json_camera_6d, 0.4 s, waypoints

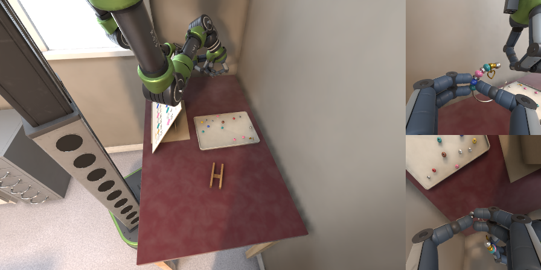R 59 -297 925, -1 49 87, -97 -22 11, 0, tips 0 -9 128, 12 9 131, -12 6 130. L 51 -371 988, 97 18 -18, -24 85 -46, 5, tips 0 12 128, 12 -11 130, -12 -10 130. Base. Camera 732, 2 -64 -77
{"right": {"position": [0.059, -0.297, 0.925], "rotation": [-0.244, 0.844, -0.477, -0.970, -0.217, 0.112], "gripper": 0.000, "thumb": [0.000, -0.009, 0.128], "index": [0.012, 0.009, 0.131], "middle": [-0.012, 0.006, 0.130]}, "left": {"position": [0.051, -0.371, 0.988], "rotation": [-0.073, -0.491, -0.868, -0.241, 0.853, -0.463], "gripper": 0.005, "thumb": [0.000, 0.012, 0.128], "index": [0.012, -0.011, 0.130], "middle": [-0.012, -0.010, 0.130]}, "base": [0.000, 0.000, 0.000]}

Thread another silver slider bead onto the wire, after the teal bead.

{"right": {"position": [0.058, -0.323, 0.933], "rotation": [0.043, 0.896, -0.442, -0.998, 0.020, -0.057], "gripper": 0.000, "thumb": [0.000, -0.008, 0.127], "index": [0.012, 0.005, 0.129], "middle": [-0.012, 0.006, 0.130]}, "left": {"position": [0.051, -0.371, 0.988], "rotation": [-0.073, -0.491, -0.868, -0.241, 0.853, -0.463], "gripper": 0.000, "thumb": [0.000, 0.008, 0.126], "index": [0.012, -0.007, 0.128], "middle": [-0.012, -0.006, 0.128]}, "base": [0.000, 0.000, 0.000]}
